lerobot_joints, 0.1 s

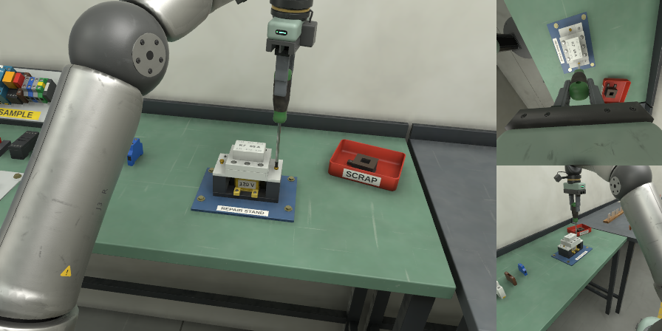R joints 16 33 -16 51 9 97 71, 578 -235 239, -1 1 -100, 99 -16 -1, 31. Torso joints 416. Camera -161 -262 535, 84 9 -54, 14 -99 4
{"j1.pos": 15.6, "j2.pos": 33.2, "j3.pos": -16.4, "j4.pos": 51.3, "j5.pos": 9.2, "j6.pos": 97.3, "j7.pos": 70.8, "grip.pos": 28, "t1.pos": 416.2}

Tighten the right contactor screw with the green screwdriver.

{"j1.pos": 13.8, "j2.pos": 33.2, "j3.pos": -19.8, "j4.pos": 52.0, "j5.pos": 10.9, "j6.pos": 96.3, "j7.pos": 88.6, "grip.pos": 20, "t1.pos": 416.0}
